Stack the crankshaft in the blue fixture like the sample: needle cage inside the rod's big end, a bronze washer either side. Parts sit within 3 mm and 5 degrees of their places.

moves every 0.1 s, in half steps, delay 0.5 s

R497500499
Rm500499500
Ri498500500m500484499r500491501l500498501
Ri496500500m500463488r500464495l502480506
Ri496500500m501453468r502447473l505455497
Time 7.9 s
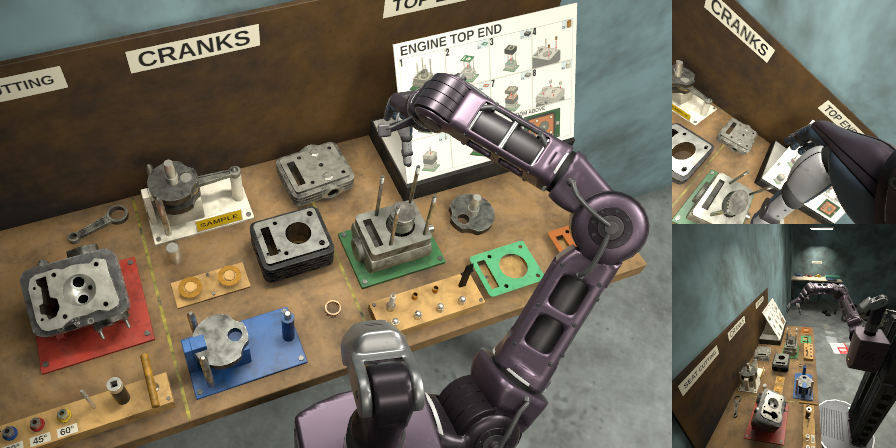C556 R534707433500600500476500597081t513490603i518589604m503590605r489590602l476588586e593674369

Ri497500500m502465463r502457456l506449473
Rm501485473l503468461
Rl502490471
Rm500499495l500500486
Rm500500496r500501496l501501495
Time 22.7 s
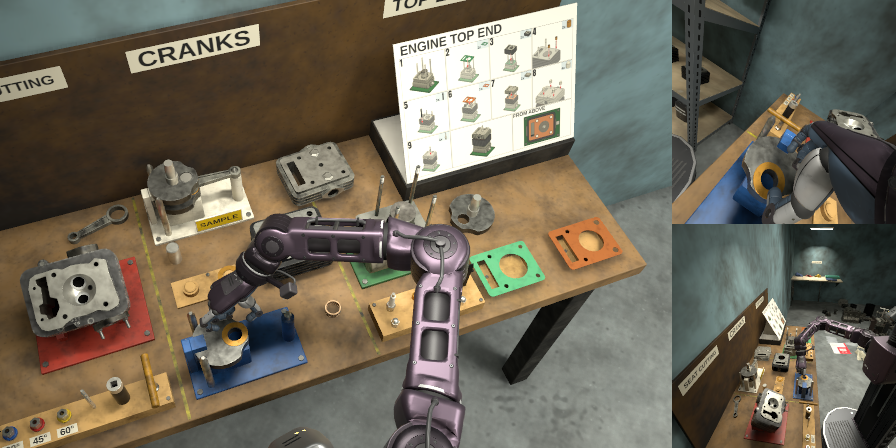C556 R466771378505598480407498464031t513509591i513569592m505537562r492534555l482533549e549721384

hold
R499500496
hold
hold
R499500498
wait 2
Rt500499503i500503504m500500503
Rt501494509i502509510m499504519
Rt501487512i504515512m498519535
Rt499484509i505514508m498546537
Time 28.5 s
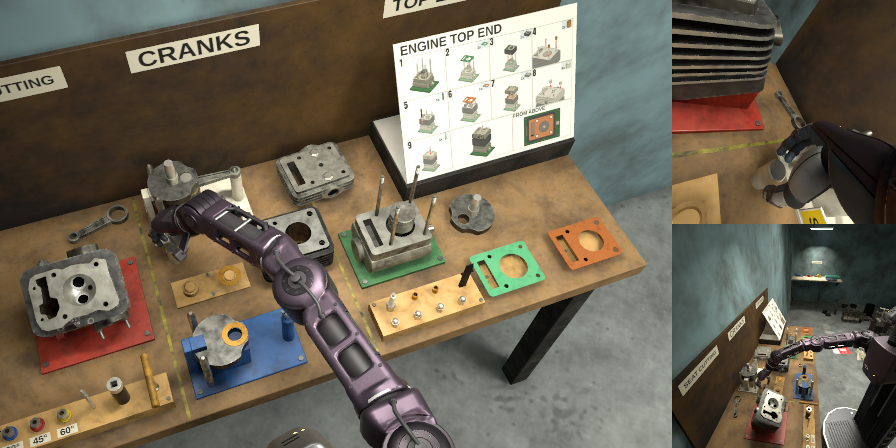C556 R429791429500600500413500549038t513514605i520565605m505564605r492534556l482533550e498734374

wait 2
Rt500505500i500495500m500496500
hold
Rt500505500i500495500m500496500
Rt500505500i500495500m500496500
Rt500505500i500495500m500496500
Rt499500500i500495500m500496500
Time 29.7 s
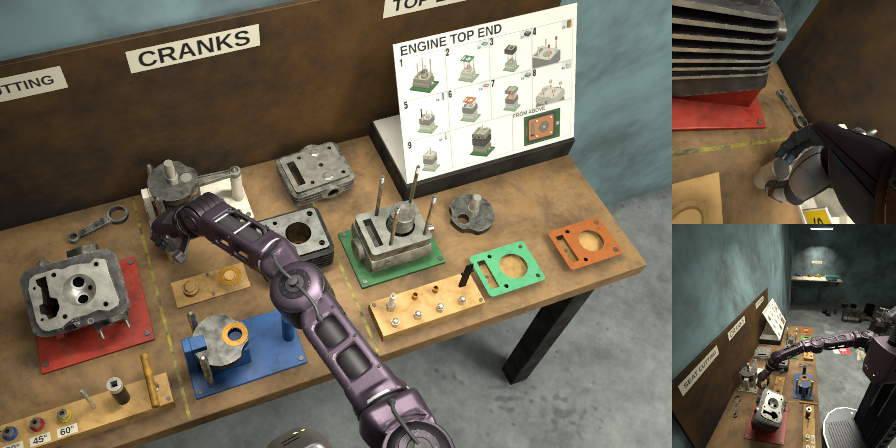C556 R429792429500600500413500549024t513521605i520557605m505558605r492534556l482533550e497735374

Rm500495500
Rt500504499i500498500m500498499
Rt501510498i499496499m500497498r500500499l500500499
Rt501512498i499495499m499497498r500500497l500500498
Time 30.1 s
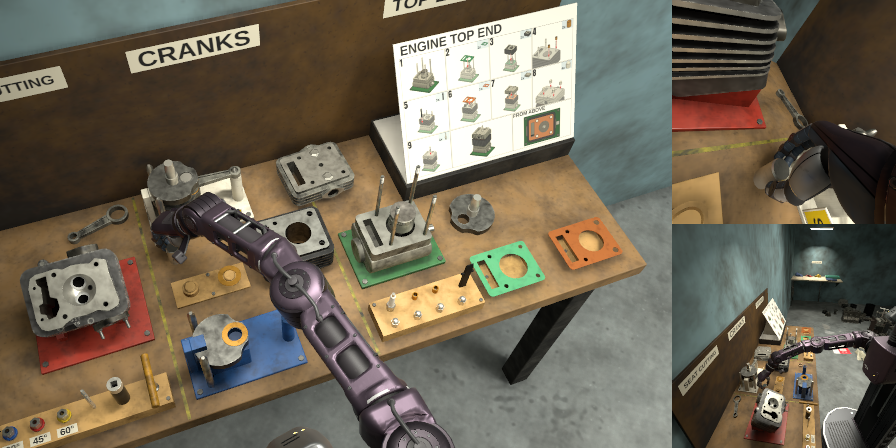C556 R429792429500600500413500549023t512519605i520555606m506554605r492534556l482533550e497735374

Rt501511498m499496498
Rt501512497i499495498m500494497l501500498
Rt501513497i499493498r500500498l501501498
Rr500500498
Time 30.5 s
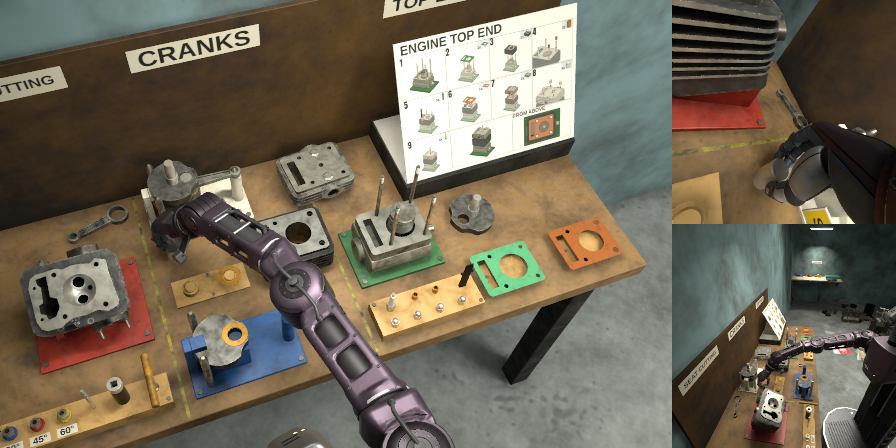C556 R429792429500600500413500549021t512520605i520554605m506551606r492534556l482533550e497735374

Rr500500498l500500498
R501494496m499494498r500500498l500500498
R507478489502496499500
R516460478502492499500r500500498l500500498
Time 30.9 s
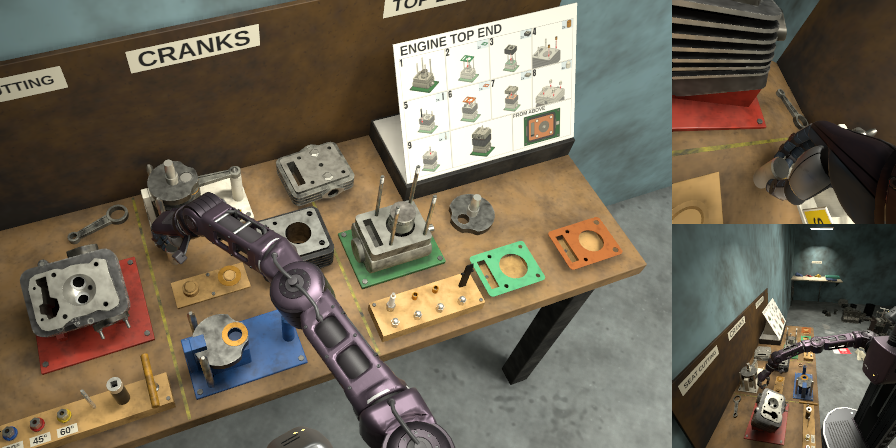C556 R429792429500600500413500549019t513521605i520554605m505551605r492534553l483533547e497735374

R533446455500482500500t500514496r500500498e588428546
R547442433498474501500t501517495i499492497m500493496l500501498
R560442416498470501500t501518494i499491497m500492496r500501498
R564440408498466501500
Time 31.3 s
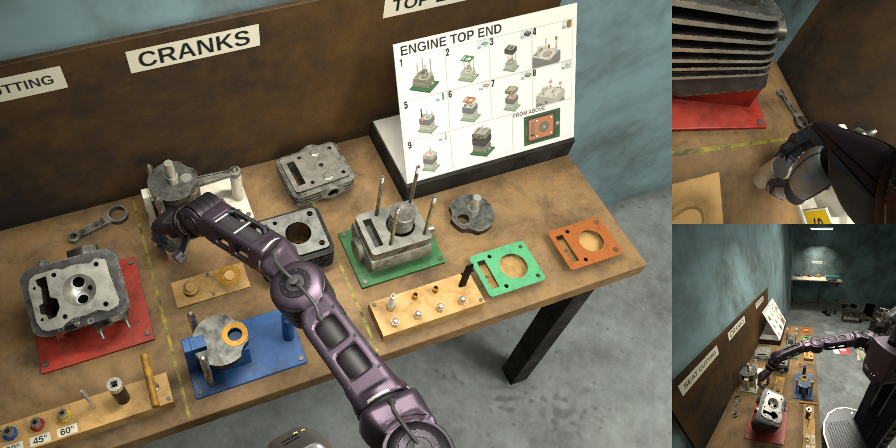C556 R429792429500600500413500549019t513521605i520554605m505551605r492534551l482534545e497735374

R565438406498464501500e601446512
R565436406497462499500r499501499e592456504
R565440406497464499500e586460498
R565444406497462499500
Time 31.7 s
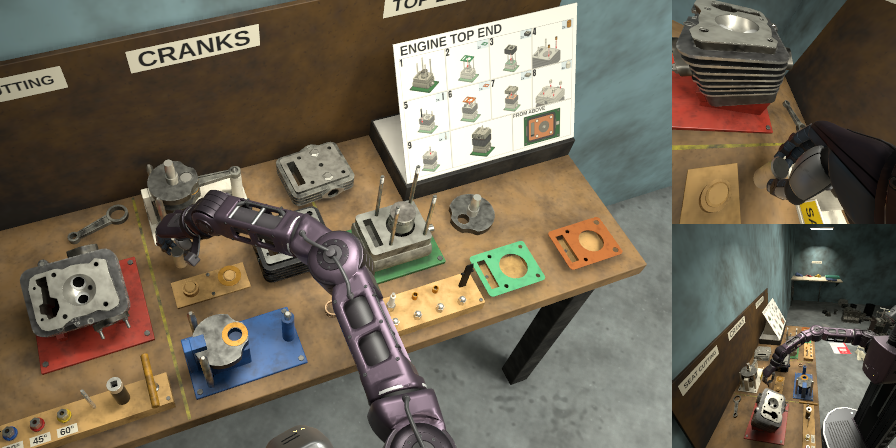C556 R435783421500600500407500538018t512522604i520554605m505551605r492534548l482534543e511724381

R566454403498462501500
R568464403500460500500
R560482411500466500500
R550500425499470498500e548502492
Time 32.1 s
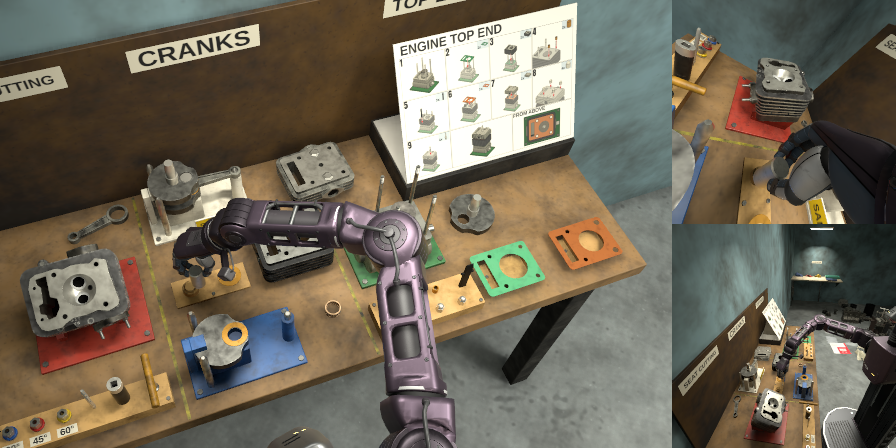C556 R449770402500600500401500513018t512522604i520554605m505551605r491535547l482535543e535711384

R531516454497482499500
R514524478497490499500
R502522493
R497512499
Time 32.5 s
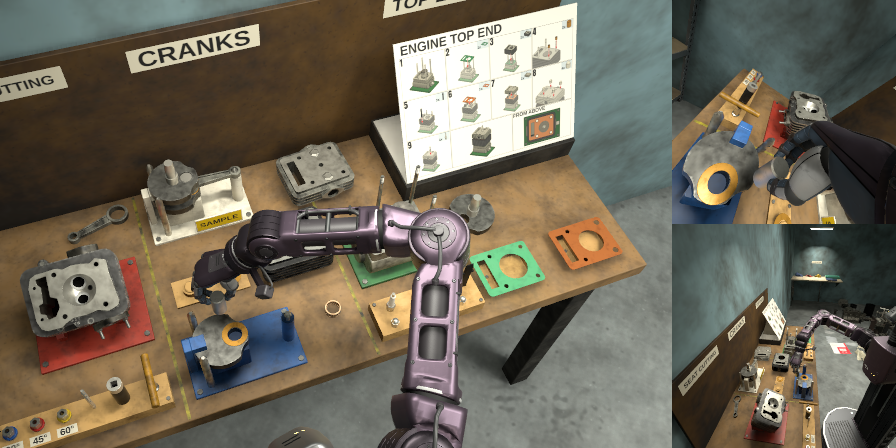C556 R462764384499600500401499489018t512522604i520554605m505551605r491535547l482535543e550709382

hold
hold
hold
hold
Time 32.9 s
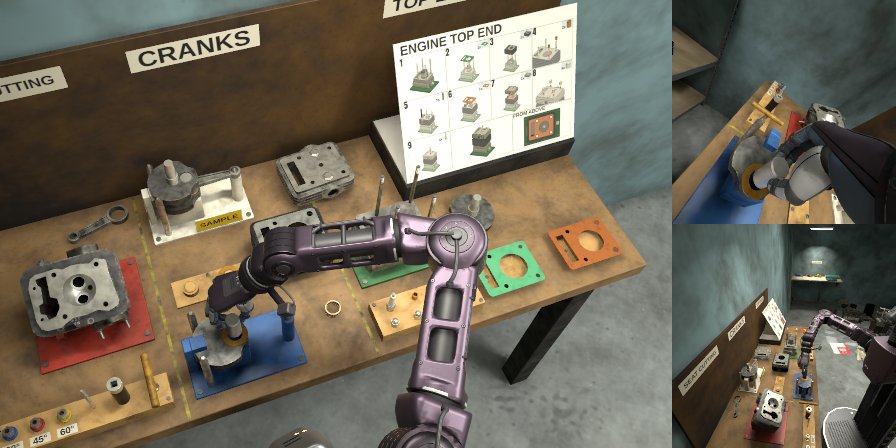C556 R466767378500600499402500481018t512522604i520554605m505551605r491536547l482535543e553710382

hold
R501502497498500501500
R501506497497500503500
R501510497
R501510497
R501516496
R501522496
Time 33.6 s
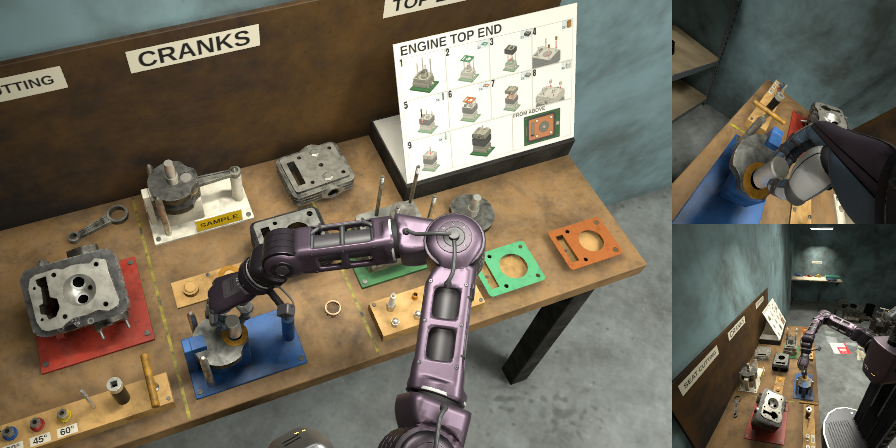C556 R466768378500600498402500481018t512522604i520554605m505551605r491536547l482535543e553711382

R501520496
R499512498
hold
hold
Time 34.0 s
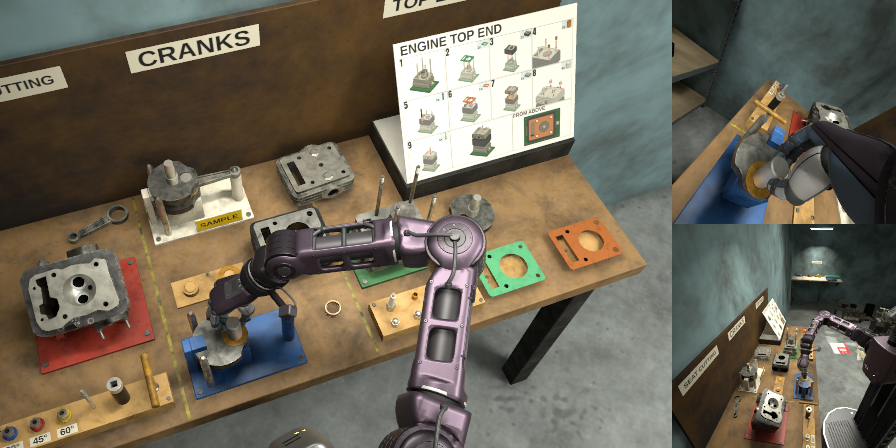C556 R466770378498600497402498481018t512522604i520554605m505551605r491536547l482535543e553713382

hold
hold
hold
hold
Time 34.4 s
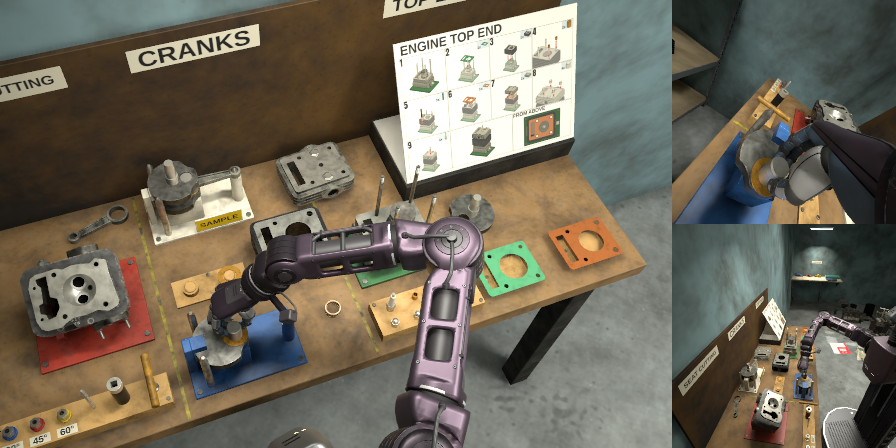C556 R466774378498600497402498481018t512522604i520554605m505551605r491536547l482535543e553714383

hold
R499500496t501509498i499495499m500496499
Rt500501500i500499500m500499500
Rt500498500i500502500m500502500
Rt500496500i500504500m500504500
R501500497t500491500i500510500m500513500r500500501l500500501
Rt501492500m500513500r500499505l500499504
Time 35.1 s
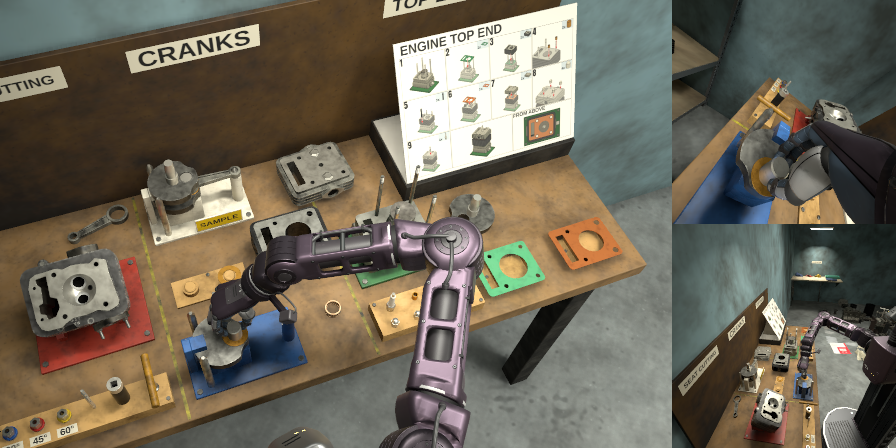C556 R466774378498600497402498481018t512522604i520554605m505551605r491536547l482535543e553714383

Rt501496500i500505500m500508500r500499504
Rt501500500l501498503
Rr500498503l501499503
Rt500501500
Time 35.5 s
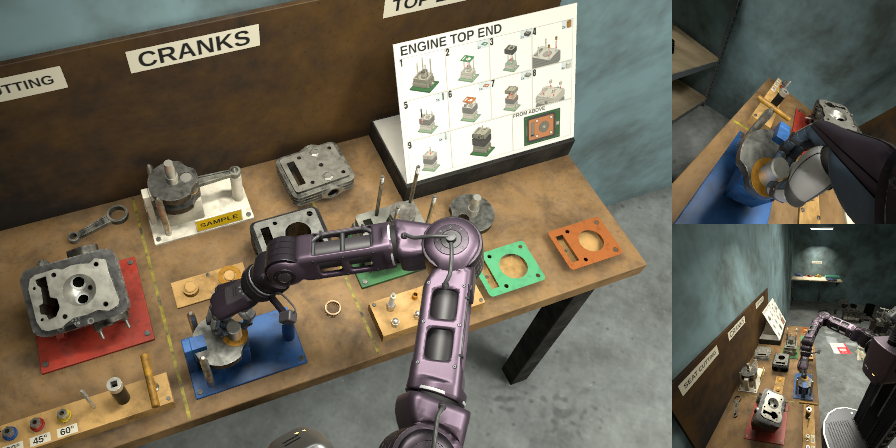C556 R466774378498600497402498481028t512517604i520559605m505557605r491535547l482535543e553714383

Rr500499502
Rr500500501l500500501
R499496498r500501501l500500501
R499492498l500500501
R499482498r500501501
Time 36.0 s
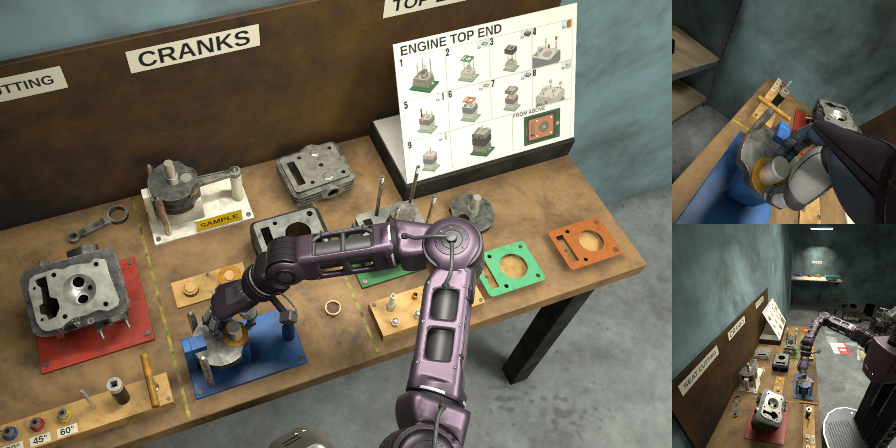C556 R466774378498600497402498481039t513513604i520564605m505565605r491533553l482533548e553714383

R499468498
R499466498r500500501
R499478498
hold
hold
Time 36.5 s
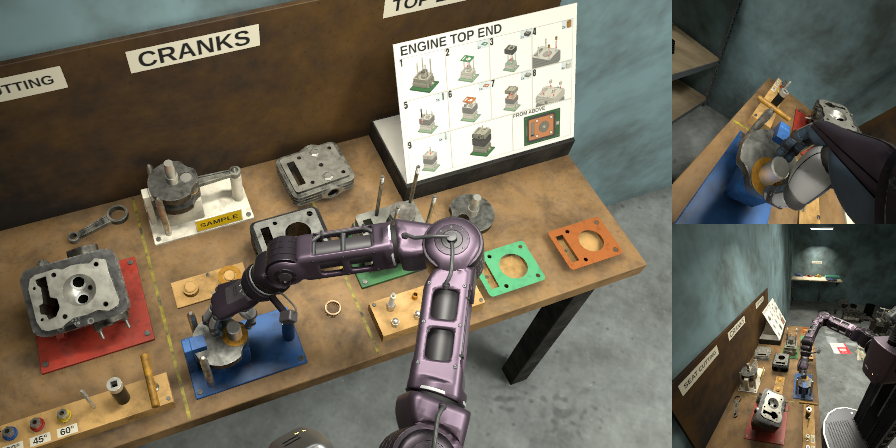C556 R466773378498600497402498481038t513514604i520564605m505565605r491533554l482533550e553714383

hold
hold
hold
hold
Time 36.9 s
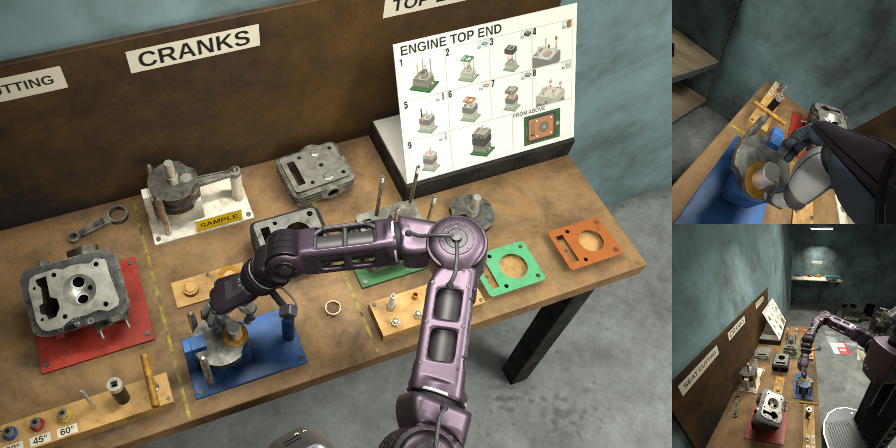C556 R466769378498600497402498481038t513514604i520564605m505565605r492534555l482533550e554712382

hold
R518492509502502499500t500497500i499503500m500503500
R543484521502506499500e544496487
R574486538502508499500e571502478
R595496548502510499500i500501500
R603512553502512499500
R606522555501512497500
R600540550501512497500
